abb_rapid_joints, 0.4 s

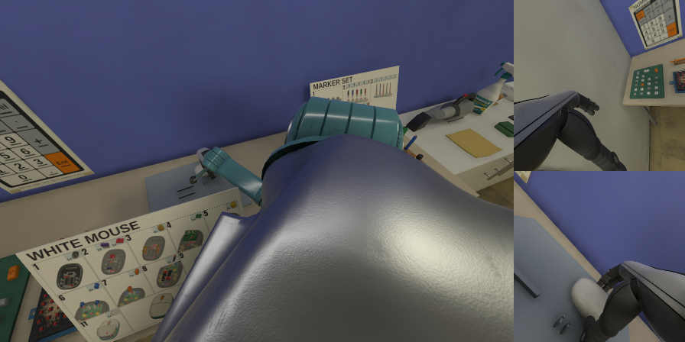R joints 1 12 19 92 -10 -49 30, 438 -486 839, 15 -13 -98, 75 -63 20, 61, tips 16 9 111, 22 86 125, 4 85 126. L joints 25 77 16 113 78 -95 19, 400 459 1249, 0 0 -100, -100 0 0, 96, tips 15 12 123, 21 -106 124, 4 -106 125. Torso joints 414. Base. Head -69 51. Camera 64 -71 1465, 23 -59 -78, -93 -36 0
T_ROB_R: MoveAbsJ [1.1,12.5,18.6,91.6,-9.6,-49.3,29.9], vmax, fine, tool0;
T_ROB_R: g_MoveTo 61.3;
T_ROB_R: Set_thumb [15.9,9.3,110.8];
T_ROB_R: Set_index [21.5,85.8,125.4];
T_ROB_R: Set_middle [3.6,85.5,125.7];
T_ROB_L: MoveAbsJ [24.8,76.5,16.0,112.8,78.0,-95.1,18.6], vmax, fine, tool0;
T_ROB_L: g_MoveTo 96.0;
T_ROB_L: Set_thumb [15.1,12.0,123.1];
T_ROB_L: Set_index [21.2,-105.7,124.2];
T_ROB_L: Set_middle [4.1,-106.2,125.3];
Set_torso [413.8];
Set_base [0.0,0.0,0.0];
Set_head [-68.9,51.1];

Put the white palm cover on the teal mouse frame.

T_ROB_R: MoveAbsJ [-3.5,15.0,19.4,102.1,-3.2,-55.1,26.2], vmax, fine, tool0;
T_ROB_R: g_MoveTo 46.8;
T_ROB_R: Set_thumb [15.0,15.2,108.9];
T_ROB_R: Set_index [20.9,80.0,124.7];
T_ROB_R: Set_middle [3.6,71.9,122.7];
T_ROB_L: MoveAbsJ [24.6,76.4,16.3,112.9,78.0,-95.3,18.6], vmax, fine, tool0;
